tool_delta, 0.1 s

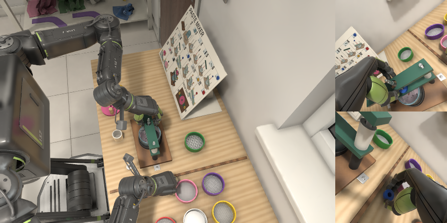R 3 894 235, 0 100 0, 91 0 42, 22, tips 15 29 124, 23 65 125, 7 66 125, -10 43 56, -22 42 51. L -52 761 427, 3 100 0, -96 2 -26, 29, tips 14 -23 124, 24 -67 125, 7 -68 125, -10 -43 56, -22 -41 51. Base. Camera 916, 2 85 53, 100 -2 0

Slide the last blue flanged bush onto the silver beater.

R500500500500500500485t501513497i499494498m500493498r500500500l501499501 L498499501500500500485t502485496i499508498m500506498r500500500l501501501
